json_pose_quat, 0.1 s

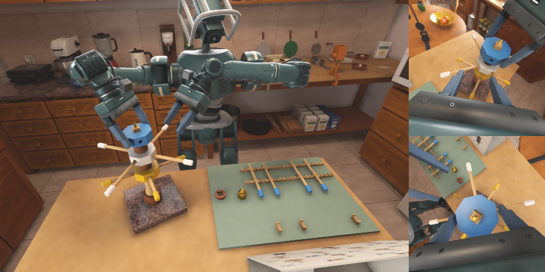R 510 -248 319, 16 39 -91, 92 -39 -1, 94. L 481 -141 322, 46 -62 -64, -80 -60 0, 58. Base. Camera 1040 -88 655, -82 6 -56, 9 100 -3
{"right": {"position": [0.510, -0.248, 0.319], "rotation": [0.120, -0.816, -0.537, -0.178], "gripper": 0.094}, "left": {"position": [0.481, -0.141, 0.322], "rotation": [0.191, 0.810, -0.406, 0.379], "gripper": 0.058}, "base": [0.000, 0.000, 0.000]}

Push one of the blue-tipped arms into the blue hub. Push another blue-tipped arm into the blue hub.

{"right": {"position": [0.508, -0.252, 0.329], "rotation": [0.121, -0.816, -0.537, -0.179]}, "left": {"position": [0.479, -0.135, 0.317], "rotation": [0.185, 0.805, -0.424, 0.373], "gripper": 0.021}}
